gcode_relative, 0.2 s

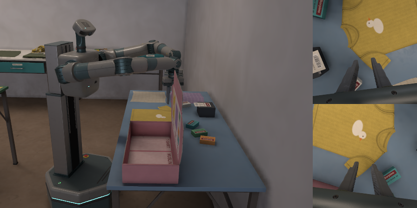R 709 -48 151, -3 5 -100, 89 46 -1, 36. L 671 169 150, 1 -12 -99, -100 -9 0, 36. Base. Camera 1037 -1705 752, -24 91 -34, 97 26 3

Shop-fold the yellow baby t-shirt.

T1 G91 G1 X13.5 Y6.7 Z-18.9 A0.3 B0.3 C-5.3 S36.0
T2 G91 G1 X3.8 Y-0.1 Z-18.2 A-0.3 B0.1 C5.3 S35.9
